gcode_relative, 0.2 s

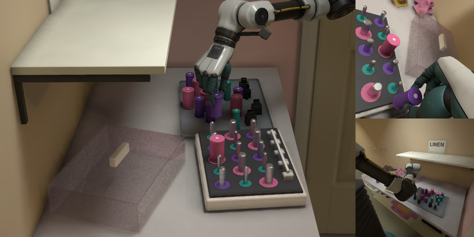R 449 -424 141, 1 -1 -100, 94 35 0, 12, tips 15 27 124, 15 64 126, 7 44 67, -10 40 59, -21 40 54. Base. Camera 1256 705 826, -46 -75 -47, -85 53 -3

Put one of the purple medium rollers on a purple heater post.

G91 G1 X22.7 Y35.8 Z14.8 A0.1 B0.5 C3.2 S0.0
M100 (middle) 0.0 0.0 -0.9
M100 (little) -0.3 1.0 -1.4
